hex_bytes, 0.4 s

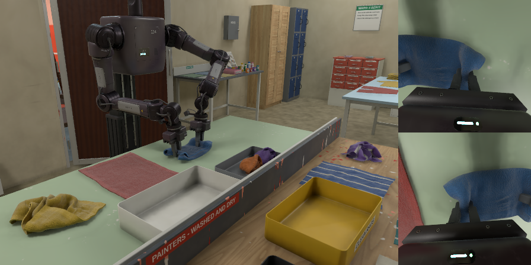R -103 534 1310, 8 99 9, 63 -12 77, 17. L -1 534 1436, -7 99 -10, 63 12 77, 15. Base. Camera 562, 0 31 95, 100 0 0

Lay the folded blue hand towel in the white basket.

73384C6197F97E97FEE5C7387AE6257EB7DC805EA2800800800
